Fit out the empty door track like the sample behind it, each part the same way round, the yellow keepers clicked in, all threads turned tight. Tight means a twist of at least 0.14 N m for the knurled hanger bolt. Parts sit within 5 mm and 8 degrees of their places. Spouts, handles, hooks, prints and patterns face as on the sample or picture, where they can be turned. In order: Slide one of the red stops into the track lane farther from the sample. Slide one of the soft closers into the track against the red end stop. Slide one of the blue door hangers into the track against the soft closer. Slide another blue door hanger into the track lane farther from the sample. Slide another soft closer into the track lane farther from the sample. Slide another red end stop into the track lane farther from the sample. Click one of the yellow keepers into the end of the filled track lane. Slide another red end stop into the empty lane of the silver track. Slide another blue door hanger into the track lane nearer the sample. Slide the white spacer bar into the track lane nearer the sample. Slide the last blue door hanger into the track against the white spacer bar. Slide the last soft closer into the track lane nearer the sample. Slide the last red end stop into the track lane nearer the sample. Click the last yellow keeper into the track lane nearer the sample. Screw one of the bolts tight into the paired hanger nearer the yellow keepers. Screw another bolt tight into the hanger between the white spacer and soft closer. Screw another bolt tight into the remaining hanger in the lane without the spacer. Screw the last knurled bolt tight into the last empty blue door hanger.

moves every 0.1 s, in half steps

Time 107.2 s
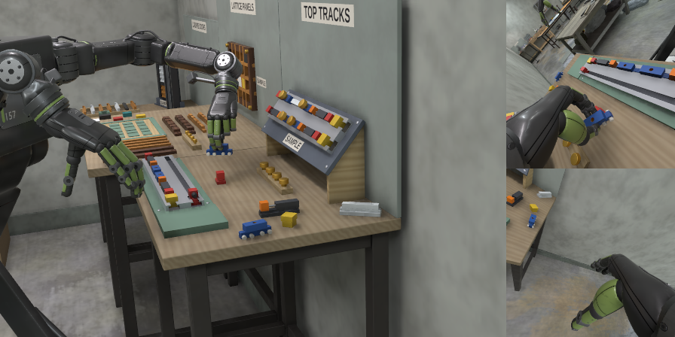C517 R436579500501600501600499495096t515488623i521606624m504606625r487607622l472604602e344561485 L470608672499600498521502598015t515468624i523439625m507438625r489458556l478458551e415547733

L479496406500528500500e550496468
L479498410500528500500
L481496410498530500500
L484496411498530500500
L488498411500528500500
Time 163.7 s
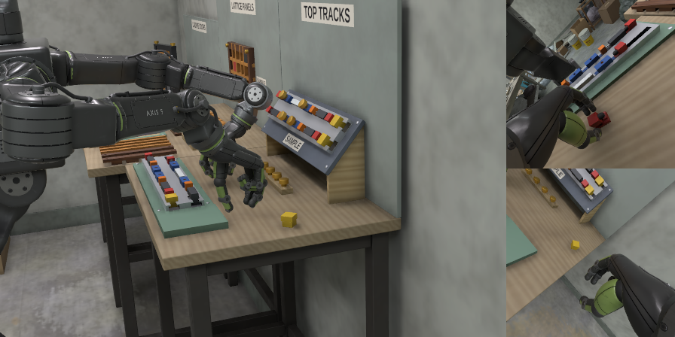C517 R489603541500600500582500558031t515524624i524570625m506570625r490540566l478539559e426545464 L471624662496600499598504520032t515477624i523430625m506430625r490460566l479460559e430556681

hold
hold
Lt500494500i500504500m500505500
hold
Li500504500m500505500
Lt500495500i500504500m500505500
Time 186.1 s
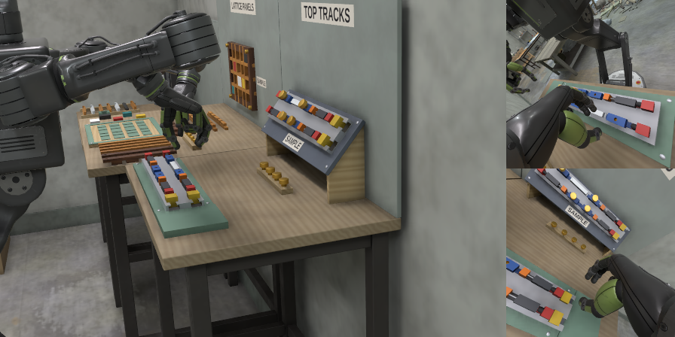C517 R458589614503600501596497529035t515522624i524571625m507572625r491541566l479539559e472527542 L439603692499600499542501591030t515476624i524431625m506430625r490460566l479461560e382548718

R501478496 L495496509
hold
L500498498
hold
L498498498
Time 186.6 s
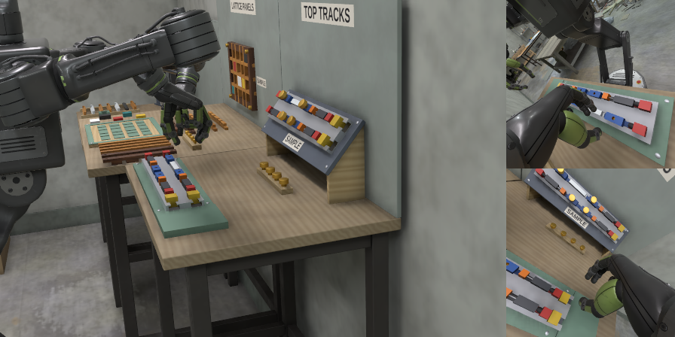C517 R458587614502600501596498529035t515522624i524571625m507572625r491541566l479539559e472526541 L439603693499600499540501591030t515476624i524431625m506430625r490460566l479461560e380548719

B500501507
B501502519
L498498498500498500500 B501504532
B501506544
L498498500500500500500 B501507554
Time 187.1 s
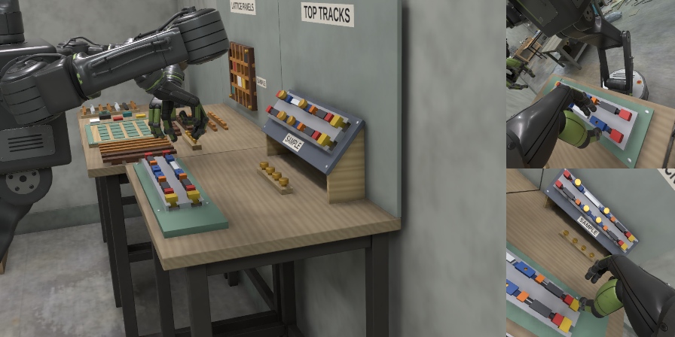C517 R455587623502600501593498538035t515522624i524571625m507572625r491541566l479539559e475526552 L429603701499600500531501595030t515476624i524431625m506430625r490460566l479461560e368548721

B502508562
B502508569
B502509573
B501509574
B501509572
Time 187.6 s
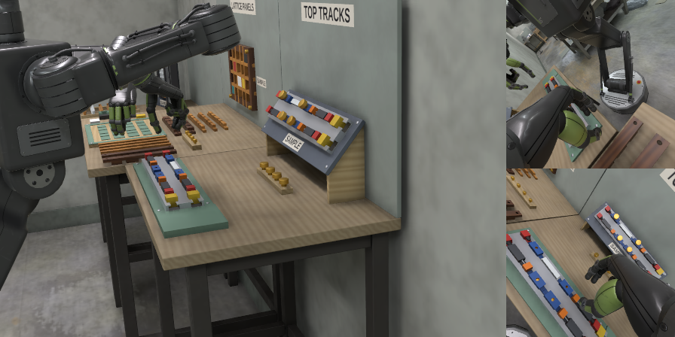C517 R440587652501600501578498563035t515522624i524571625m507572625r491541566l479539559e480526586 L392603719499600499503501600030t515476624i524431625m506430625r490460566l479461560e332548721

B502508568
B502508563
B501507555
B501506544
B501504532
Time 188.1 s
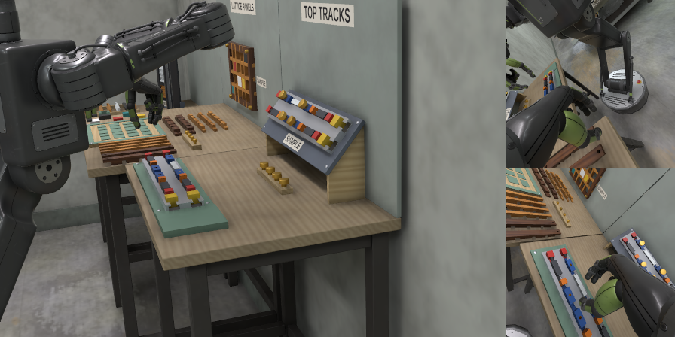C517 R423587669501600502563498578035t515522624i524571625m507572625r491541566l479539559e476526615 L363603725499600499482501598030t515476624i524431625m506430625r490460566l479461560e302548713

B501502520
hold
hold
hold
hold
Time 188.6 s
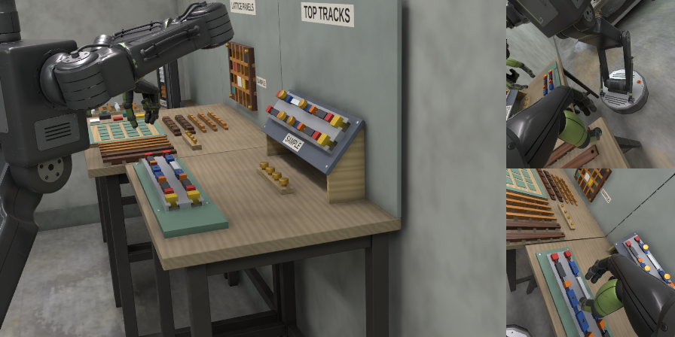C517 R422587671501600502561498579035t515522624i524571625m507572625r491541566l479539559e475526619 L361603725499600499479501598030t515476624i524431625m506430625r490460566l479461560e298548711

hold
R500500498 L500500498
R502510498e500512500 L502510498e502512502
R501526496e500530500 L501526496e502530502
R501540496e500542500 L499538496e502542500
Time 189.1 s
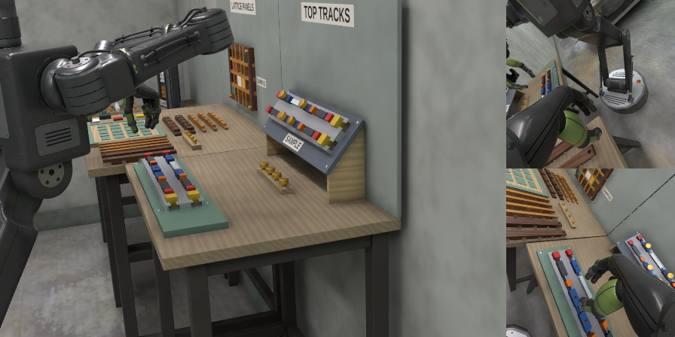C517 R422591671501600502561498579035t515522624i524571625m507572625r491541566l479539559e475529619 L360607725499600499479501598030t515476624i524431625m506430625r490460566l479461560e298551712

R499542496e500544502 L500540498e502544500
R500538498e500540502 L500538498e502538502
R500526498e500532498 L502526498e502532502
R500510498 L502508498
hold
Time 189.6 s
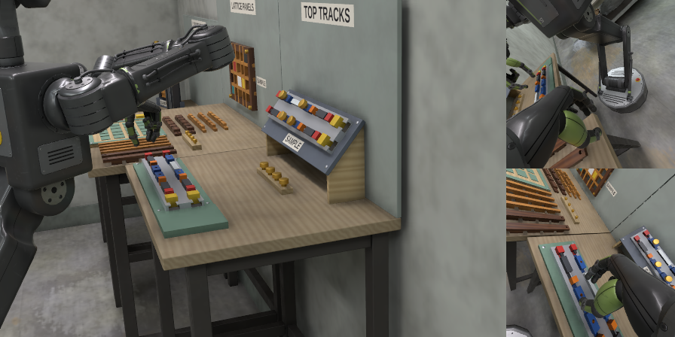C517 R422599671501600502561498579035t515522624i524571625m507572625r491541566l479539559e475538619 L360615725499600499479501598030t515476624i524431625m506430625r490460566l479461560e298561712

hold
hold
hold
R507500495500496500500
R517498489500490498500t500501500m500499500 L499498496
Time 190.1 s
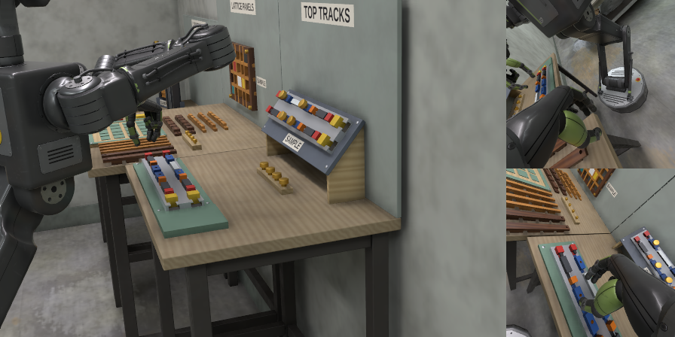C517 R423600671501600501559498581035t515522624i524571625m507572625r491541566l479539559e476538618 L360615725499600499479501598030t515476624i524431625m506430625r490460566l479461560e298560712

R538498482499484496500t500506499i499498500m500497499
R557498477499478496500t500501500i500501500m500499500
R570498470499474496500i500499500
R576498468501472496500i501500500e549510391
R576500468501474496500
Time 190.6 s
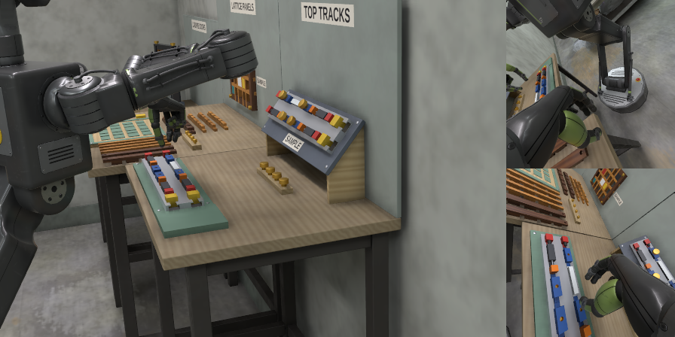C517 R440599664505600502540496592033t515523624i524571625m507571625r491541566l479539559e488540597 L361615725499600499479501598030t515476624i524431625m506430625r490460566l479461560e298560711

R576498468501474496500
R576498468501474496500i499500500
R578498469501474494500
R578500469501472494500
R578500467501472496500
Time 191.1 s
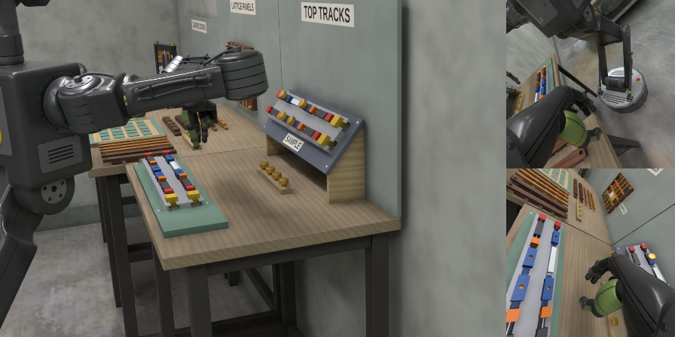C517 R462600656509599505515494599033t515523624i523571625m507571625r491541566l479539559e493547566 L360615725499600499479501598030t515476624i524431625m506430625r490460566l479461560e298560711

R578498467501474496500
R578498467501474494500
R578498469503472493500
R576498470503472495500
R576498468503472495500
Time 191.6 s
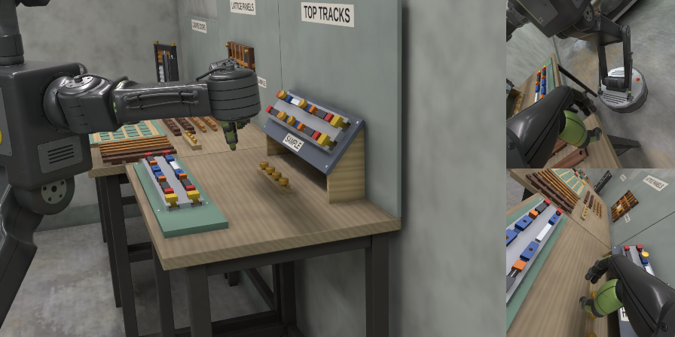C517 R484599648511599510489492599033t515523624i523571625m507571625r491541566l479539559e489552545 L360615725499600499479501598030t515476624i524431625m506430625r490460566l479461560e298560712

R578500467503472493500
R578512469501474494500
R576528470501474496500
R574546470503472495500
R570556470503472493500e501506508
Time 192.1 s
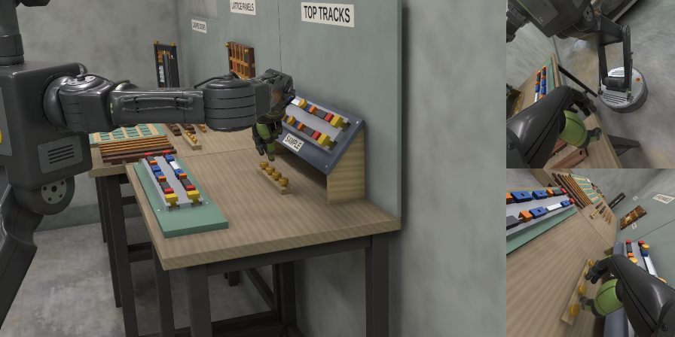C517 R505607640512598515465490593033t515523624i523571625m507571625r491541566l479539559e487556540 L361615725499600499479501598030t515476624i524431625m506430625r490460566l479461560e298560712

R555552477503476495500e504504514
R536540484503480495500e506506513
R515524492e504504510
R502508498500496498500
R498502498
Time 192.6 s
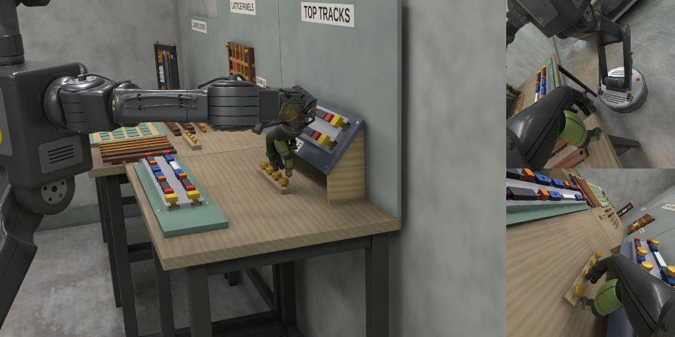C517 R512615637512598518453489588033t515523624i523571625m507571625r491541566l479539559e488557543 L361615725499600499479501598030t515476624i524431625m506430625r490460566l479461560e298560712

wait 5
R498496500
hold
hold
hold
R496518499
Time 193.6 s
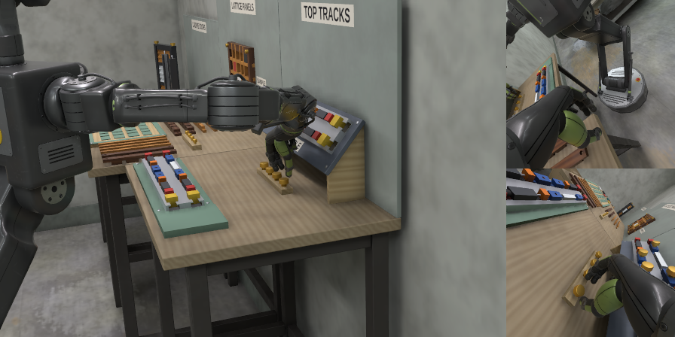C517 R512616637512598518454490588033t515523624i523571625m507571625r491541566l479539559e489557543 L361615725499600499479501598030t515476624i524431625m506430625r490460566l479461560e298560712

R496536499
R498532498
R498516500
R498506500
hold
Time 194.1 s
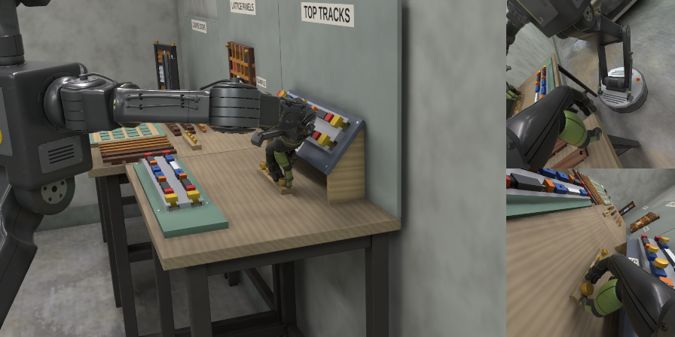C517 R512622638512598518454490588033t515523624i523571625m507571625r491541566l479539559e489558544 L361615725499600499479501598030t515476624i524431625m506430625r490460566l479461560e298560712

hold
Rt500505500i500496500m500495500
hold
Ri500496500m500495500
Rt500504500i500496500m500495500
Rt500504500i500496500
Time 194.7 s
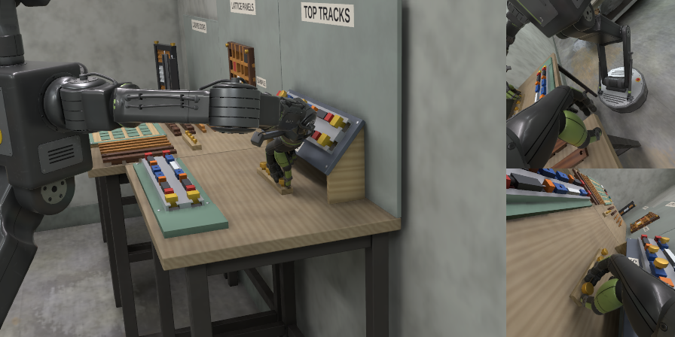C517 R512622638512598518454490588021t515528624i523565625m507564626r491541566l479539559e489558544 L361615725499600499479501598030t515476624i524431625m506430625r490460566l479461560e298560712

Rt500508498i500497499m499496498
Rt502527490i499489496m499487494r499500498l500500498
Rt505541479i497481492m499480489r499500497
R498496498t504537481i498483493m499481490l501500497
R498492500t503530487i498486495m499483493r500500497
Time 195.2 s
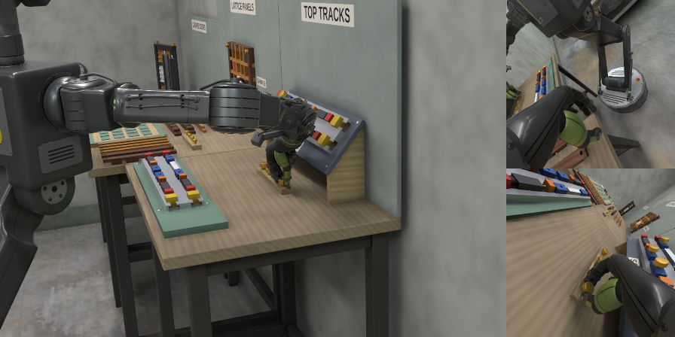C517 R512622637512598518454490588016t516532623i523563624m507563625r490540563l479539557e489558544 L361615725499600499479501598030t515476624i524431625m506430625r490460566l479461560e298560712

R498488500t502526490i498488496m498485494r500500497l501501498
R498480500t501523492i498489497m499486495l500500498
R498472500t501519494i499492498m499489496r500500497l500500498
R498466498500496500500t500518494m500490496l500500498
R497462496500492500500t500511496i499496499m500494497r500501497l500501498
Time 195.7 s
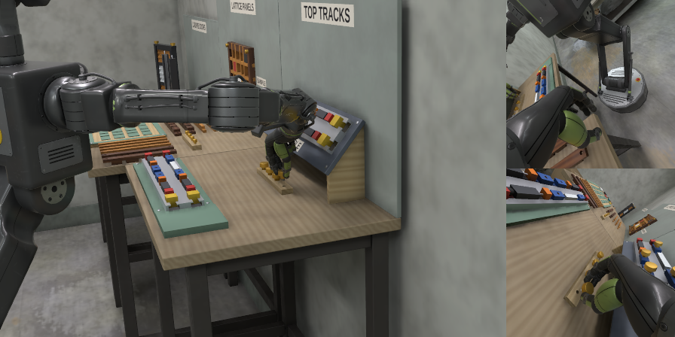C517 R512616637512598518452490587017t516531624i524563625m506563625r490540559l479540553e489557543 L361615725499600499479501598030t515476624i524431625m506430625r490460566l479461560e298560712

R496458499502482500500t499509497i499497499l500501498
R492462499500470500500r500501498l500501498
R484476503500464500500t500516495i499494498m500491497r500501499l500501499
R476492504500464500500t502526490i499489496m500487494r500502499
R468498505500464500500t502531487i498486495m499484493
